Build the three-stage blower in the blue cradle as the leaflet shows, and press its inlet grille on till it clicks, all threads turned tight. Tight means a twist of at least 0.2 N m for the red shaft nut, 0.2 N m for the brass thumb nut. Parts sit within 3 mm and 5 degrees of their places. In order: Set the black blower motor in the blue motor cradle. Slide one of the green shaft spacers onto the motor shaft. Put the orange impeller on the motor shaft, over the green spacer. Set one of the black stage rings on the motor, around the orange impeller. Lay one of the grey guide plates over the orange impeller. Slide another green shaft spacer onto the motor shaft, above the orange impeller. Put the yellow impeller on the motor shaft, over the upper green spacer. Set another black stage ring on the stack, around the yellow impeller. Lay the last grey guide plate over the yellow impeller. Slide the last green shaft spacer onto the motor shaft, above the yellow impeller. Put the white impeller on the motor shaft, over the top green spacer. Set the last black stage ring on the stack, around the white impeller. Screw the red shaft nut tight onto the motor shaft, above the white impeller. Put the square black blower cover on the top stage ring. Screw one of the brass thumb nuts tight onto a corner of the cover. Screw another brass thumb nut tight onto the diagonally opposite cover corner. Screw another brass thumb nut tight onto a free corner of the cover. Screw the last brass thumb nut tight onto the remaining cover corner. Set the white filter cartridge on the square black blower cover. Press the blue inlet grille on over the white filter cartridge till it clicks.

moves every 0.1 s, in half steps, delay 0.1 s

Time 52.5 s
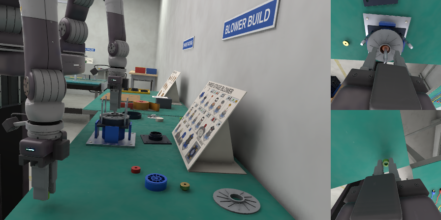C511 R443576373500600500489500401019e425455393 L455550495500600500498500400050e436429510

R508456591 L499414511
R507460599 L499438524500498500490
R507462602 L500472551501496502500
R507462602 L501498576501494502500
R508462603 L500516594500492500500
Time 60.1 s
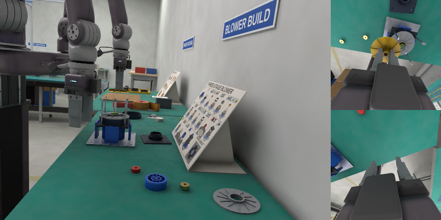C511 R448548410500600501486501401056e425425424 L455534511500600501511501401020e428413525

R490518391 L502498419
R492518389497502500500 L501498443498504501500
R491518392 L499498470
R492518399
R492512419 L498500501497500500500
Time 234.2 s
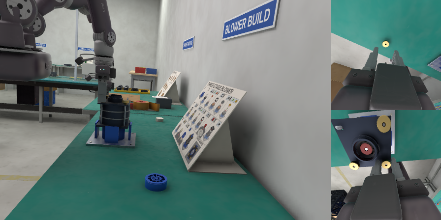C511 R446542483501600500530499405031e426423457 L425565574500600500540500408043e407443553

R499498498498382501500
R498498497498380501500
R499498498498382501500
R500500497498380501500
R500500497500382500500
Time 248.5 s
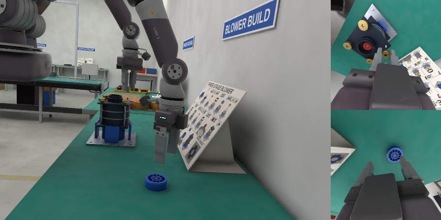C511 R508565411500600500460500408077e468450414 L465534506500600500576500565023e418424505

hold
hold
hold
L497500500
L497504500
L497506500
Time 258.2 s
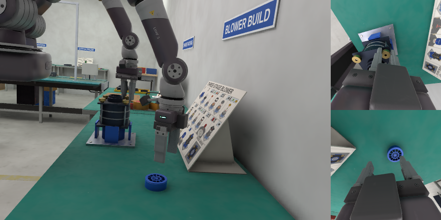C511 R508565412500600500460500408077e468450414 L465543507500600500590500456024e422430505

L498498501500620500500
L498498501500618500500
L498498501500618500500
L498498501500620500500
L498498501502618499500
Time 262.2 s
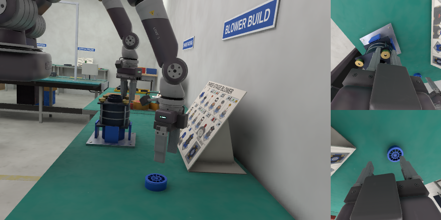C511 R508565412500600500460500408077e468450414 L465543507500600501592501461031e422430505

L498498501499382498500
L496498501500380500500
L496498501500380500500
L498498501500380500500
L498498501500382500500
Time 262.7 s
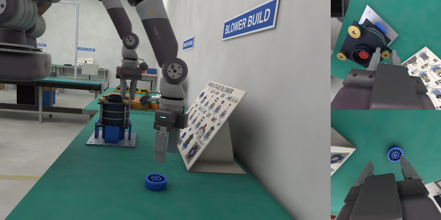C511 R508565412500600500460500408077e468450414 L465543507499600500575500566031e422430505

L498498501502390499500
L496498501502430499500
hold
hold
hold
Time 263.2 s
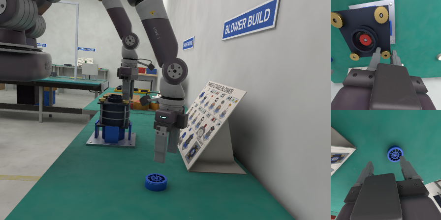C511 R508565412500600500460500408077e468450414 L465543507500600501520499598031e422430505

L498500501500550500469
L498500501500600500500
L498498501500618500500
L498498501500618500500
L498498501500620500500
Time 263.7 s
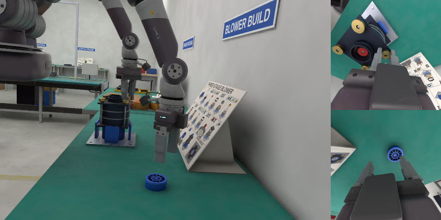C511 R508565412500600500460500408077e468450414 L465543507500600501579500561024e422430505

L498498501500618500500
L498498501500618500500
L498498501500620500500
L498498501500620500500
L498498501500618500500
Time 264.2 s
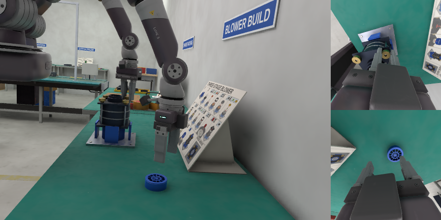C511 R508565412500600500460500408077e468450414 L465543507500600500590500456024e422430505

L498498501501618502500
L498498501501618502500
L498498501500620500500
L498498501500618500500
L498498501500618500500
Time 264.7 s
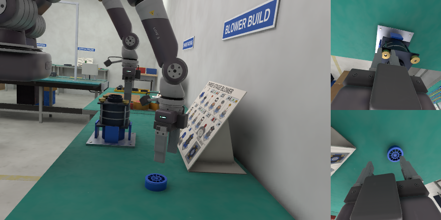C511 R508565412500600500460500408077e468450414 L465543507500600500499500400024e422430505

L498498501500618500500
L498498501500620500500
L498498501502620499500
L498498501502620499500
L498500501500618500500
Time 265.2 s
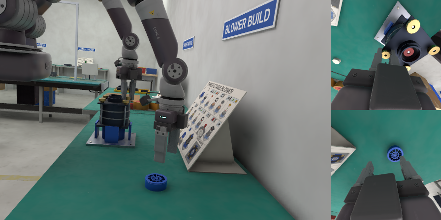C511 R508565412500600500460500408077e468450414 L465543507500600500410500457024e422430505

L498500501500620500500
L498500501500618500500
L498500501500620500500
L498500501500618500500
L498500501500618500500
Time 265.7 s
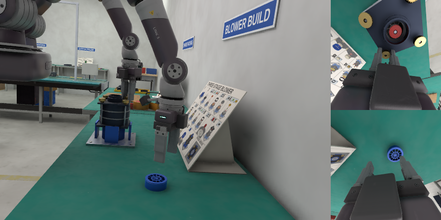C511 R508565412500600500460500408077e468450414 L465544507500600500422499562024e423431505

L498500501500612500500
L498500501500570500500
L498500501500524500500
hold
hold
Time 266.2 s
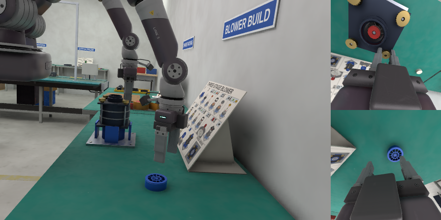C511 R508565412500600500460500408077e468450414 L465544507499600500475500597024e423431505

L498500501500454500510
L498500501499408498507
L498500501499390498500
L496498501500388500500
L496498501501390502500
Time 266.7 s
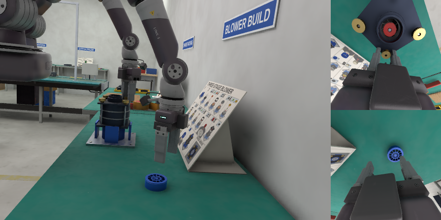C511 R508565412500600500460500408077e468450414 L465544507500600500422500563031e422431506

L496498501500390500500
L497498500500390500500
L498498501500390500500
L498498501500390500500
L496498501500388500500
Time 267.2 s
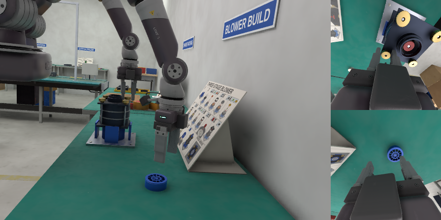C511 R508565412500600500460500408077e468450414 L465544507500600501406500465031e422430505

L496498501500390500500
L498500501499390498500
L498500501499392498500
L496498501500390500500
L496498501500388500500
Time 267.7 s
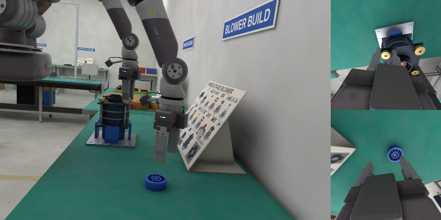C511 R508565412500600500460500408077e468450414 L465544507500600500482500402031e422431505

L498498501499388498500
L498498501499390498500
L498498501498392501500
L497498500498390501500
L497500500500392500500
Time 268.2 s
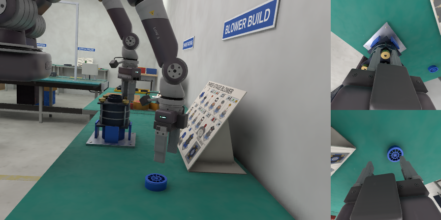C511 R508565412500600500460500408077e468450414 L465544507499600500576501435031e422431505

L496498501500390497500
L497498502500390497500
L498498501500392500500
L498498501498392501500
L497498500499390498500
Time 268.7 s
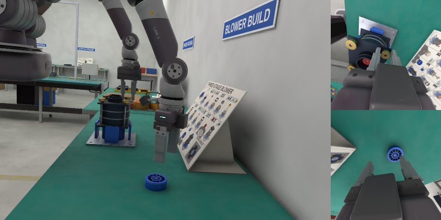C511 R508565412500600500460500408077e468450414 L465544507500600500595500531031e422431505

L497500500500396500500
L496500501500436500500
L497498502
hold
hold
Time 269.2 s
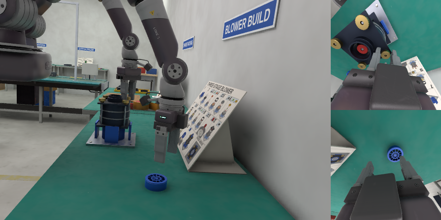C511 R508565412500600500460500408077e468450414 L465544507500600500560500580031e422431505

L497498500500548500469
L497498500500596500500
L498498501500614500500
L498500501500616500500
L498500501500616500500
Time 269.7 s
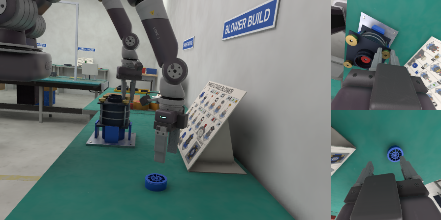C511 R508565412500600500460500408077e468450414 L465544507500600500597500524023e422431505

L498500501500616500500
L498500501500616500500
L498500501500616500500
L498500501500616500500
L498500501500616500500
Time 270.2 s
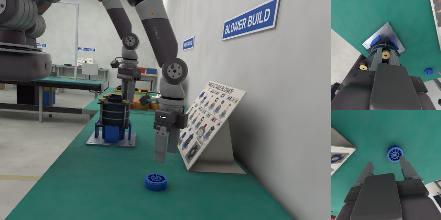C511 R508565412500600500460500408077e468450414 L465544507500600500566500425023e422431505

L498500501500616500500
L498500501500616500500
L498500501500618500500
L498500501500616500500
L498500501500618500500
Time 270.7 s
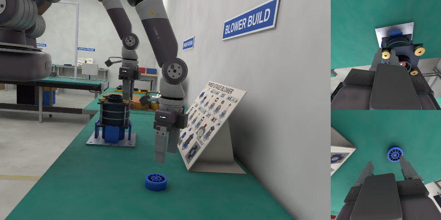C511 R508565412500600500460500408077e468450414 L465544507500600500464500407023e422431505

L498500501500616500500
L498500501500616500500
L497500502502612499500
L498498501500456500500
L498498501
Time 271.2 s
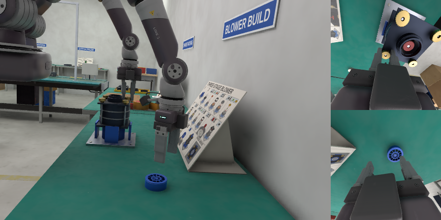C511 R508565412500600500460500408077e468450414 L465544507499600500404500472024e422431505

hold
hold
hold
L498498501499544498500
L498498501499586498500
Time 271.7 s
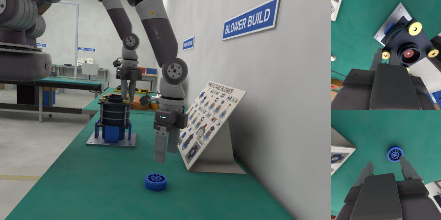C511 R508565412500600500460500408077e468450414 L465544507499600500418499443023e423431505

L498498501500594500500
L498498501502580499500
L498498501500550497500
hold
hold
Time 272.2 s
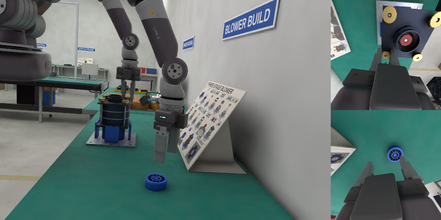C511 R508565412500600500460500408077e468450414 L465544507500600500400500505024e422431505

hold
L498498501500500500510
L498498501500500500509
hold
hold
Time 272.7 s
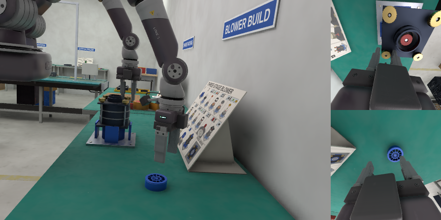C511 R508565412500600500460500408077e468450414 L465544507500600500400500505033e422431506

L496484501
L496460501
L498444491
L499448473500498500500
L501464446500494500500
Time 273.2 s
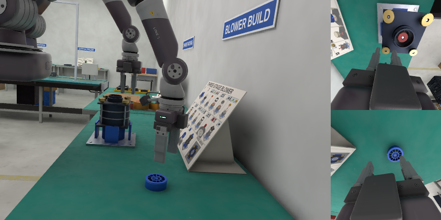C511 R508565412500600500460500408077e468450414 L465535505500600500400500505033e419426505

L504484421500490500500
L504496415498490501500
L503500429498492501500
L501500453499494498500
L498500481
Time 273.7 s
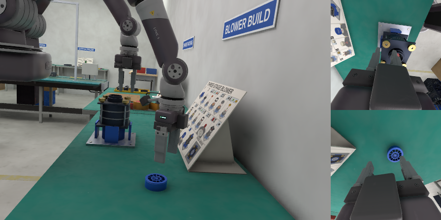C511 R508565411500600500460500408077e468450414 L467532486500600501400500497033e418425495

hold
L497498502498500501500
hold
hold
L498520501
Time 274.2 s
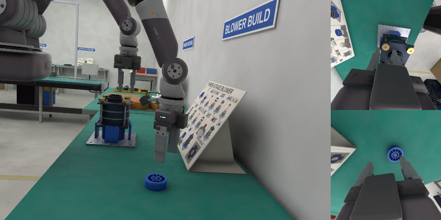C511 R508565412500600500460500408077e468450414 L467532485500600500400500496033e418425494

L498540501
L498544501
L498538501
L496526501
L496512501
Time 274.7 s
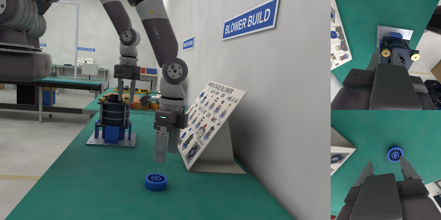C511 R508565412500600500460500408077e468450414 L467542485499600500400499496033e422431493

hold
hold
L498498501500500500467
hold
hold
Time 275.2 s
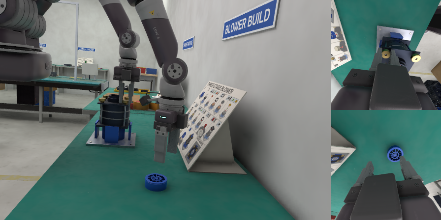C511 R508565412500600500460500408077e468450414 L467543485499600500400499496024e423432493

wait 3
L498498501502544499500
L498498501502588499500
L498498501499606498500
L498498501499608498500
L498498501500598500500
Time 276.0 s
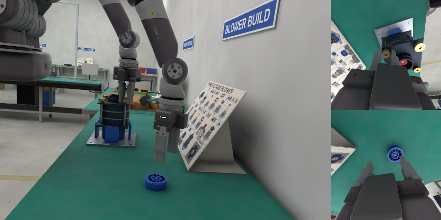C511 R508565412500600500460500408077e468450414 L467543485500600500411500546025e423432493

L497498500500580500500
L497498500500548500500
hold
L497498502499504498500
hold
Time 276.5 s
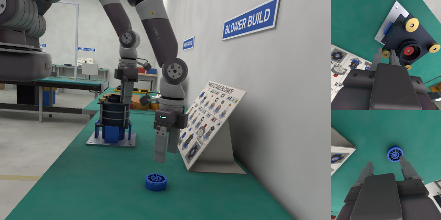C511 R508565412500600500460500408077e468450414 L467543485499600500451499587024e423432493

hold
hold
hold
L497498500500500500510
L497498500500500500507
hold
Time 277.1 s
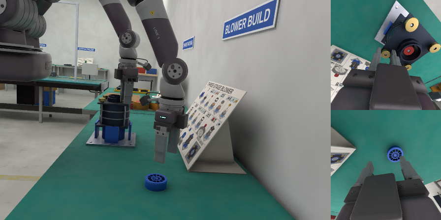C511 R508565412500600500460500408077e468450414 L467543485500600500452500588034e423432493

hold
L497484502
L497460502
L495444509500496500531
L492446522500490500500
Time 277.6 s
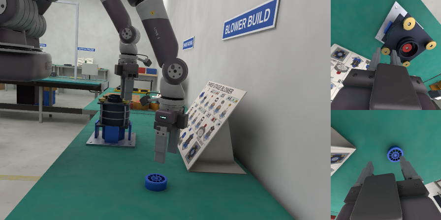C511 R508565412500600500460500408077e468450414 L467538485500600500451500587031e421429493

L491466543500482500500
L488490566500474500500
L487508584500466500500
L485516591501464502500
L484520592501462502500
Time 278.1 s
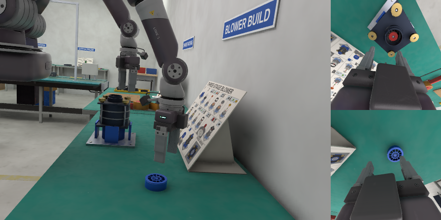C511 R508565412500600500460500408077e468450414 L464533501500600499433501574062e417424501

L484524592502462499500
L483528595502460499500
L483532595503460500500
L483532595501462502500
L483532595502462499500
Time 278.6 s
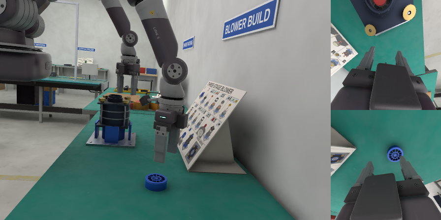C511 R508565412500600500460500408077e468450414 L461541526500600500411500545062e418427515

L485530594502462499500
L485530594503462500500
L483532595503460500500
L483532595502460499500
L483532595502462499500
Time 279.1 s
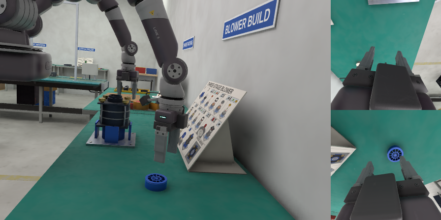C511 R508565412500600500460500408077e468450414 L457549551500600499401500510062e420435531

L483532595503462500500
L485530594503460500500
L485530594502460499500
L485532594502462499500
L485532594503462500500
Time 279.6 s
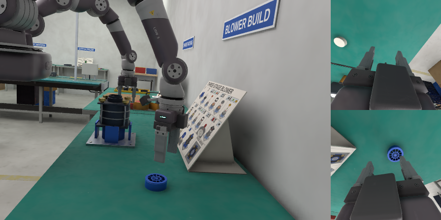C511 R508564412500600500460500408077e468450414 L453558576500600499404500474062e418446546

L485526581503466500500
L488520563502474499500
L493512539502484499500
L497506515
hold
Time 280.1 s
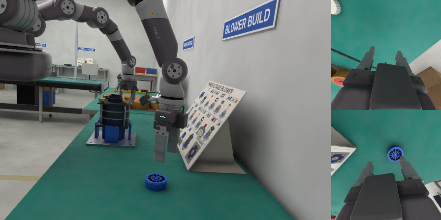C511 R508564412500600500460500408077e468449414 L451564593500600500412500452062e416457557

L499498498
hold
hold
L499498498500498500500
hold
L499498498500500500500
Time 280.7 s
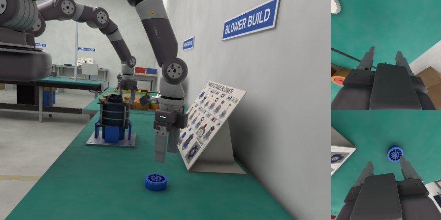C511 R508564412500600500460500408077e468450414 L451564593500600500413500451062e416457557

hold
hold
B502503495
B509512483
B518523466
B525533451
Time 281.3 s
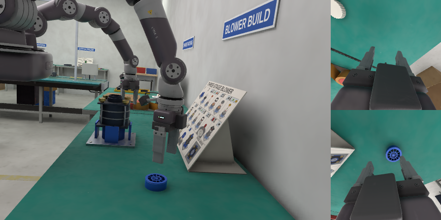C511 R507564410500600501457501410077e468450414 L457563593500600501411501454062e419457558

B530539440
B532541438
L499498498 B530538442
B525531452
B516521468
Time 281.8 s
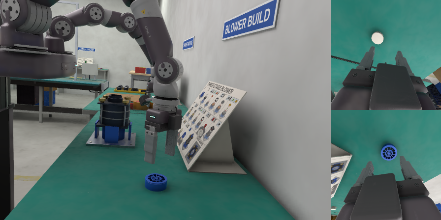C511 R504564407500600500439500421077e466450418 L493565597500600500403500474062e447458569

hold
hold
hold
hold
hold
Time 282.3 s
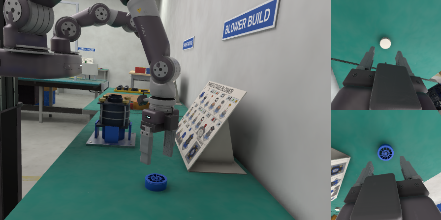C511 R502564405500600500436500424077e465449419 L499563595500600500402500478062e455457571

hold
hold
hold
hold
hold
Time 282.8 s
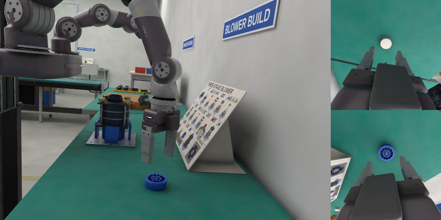C511 R502564406500600500436500423077e465449419 L499564595500600500402500478062e455457571

L498520501
L498544501
L498556501
L497558502
L496550501
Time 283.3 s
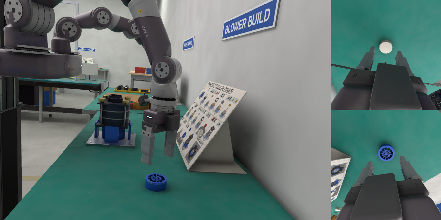C511 R503564406500600500436500423077e465450419 L499573596500600500402500478062e457464572

L497538500
L500522500
L500510500
L499504498
hold
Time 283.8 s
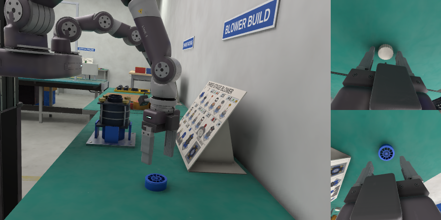C511 R502564406500600500436500423077e465449419 L499581596500600500402500478062e457473572

L497498500
L498496501500500500460
L498498501500500500460
L499498498500500500460
L499498498500500500490
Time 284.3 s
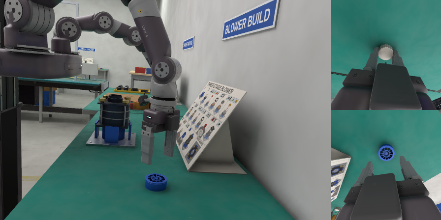C511 R502564406500600500436500423077e465450419 L499582596500600500402500478041e457473572

L497498500500500500490
L497498500500500500490
hold
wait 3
L496474495
L492452486
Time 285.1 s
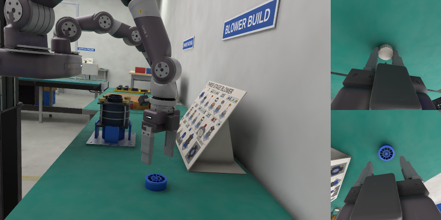C511 R503564406500600500436500423077e465450419 L499581595500600500402500478041e457473572

L482444461
L470448437
L462450420
L459452413
L459452410498500501500
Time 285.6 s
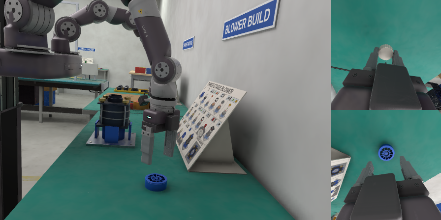C511 R502564406500600500436500423077e465450419 L493567581501600501402501478041e455455565

L459454410
L458454411
L459454413
L459454413
L458454411
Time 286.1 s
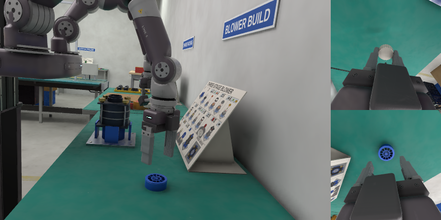C511 R502565406500600500436500423077e465450419 L482555558501600501402501478041e450437551

L459452410
L459454413
L458454411
L459454413
L459454413
